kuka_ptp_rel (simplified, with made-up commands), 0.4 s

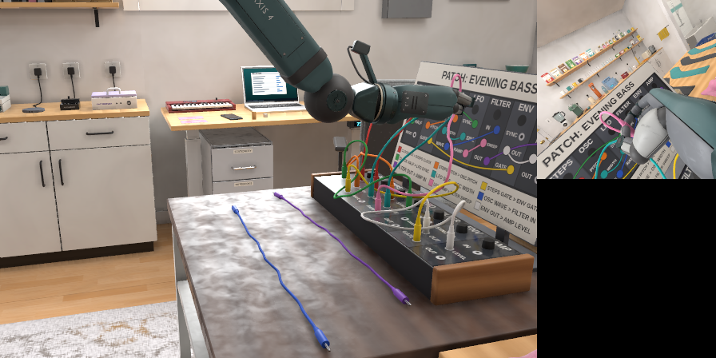R joints 26 61 79 -42 84, 800 -316 1059, 96 20 -18, 20 -98 0, 0, tips 17 37 105, 19 56 107, 7 45 62. Torso joints 705. Camera -10 -821 1188, 61 75 -28, 77 -63 -1

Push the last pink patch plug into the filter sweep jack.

PTP_REL {A1 0.81, A2 3.79, A3 3.83, A4 -7.58, A5 -0.07}
GRIP(0.6)
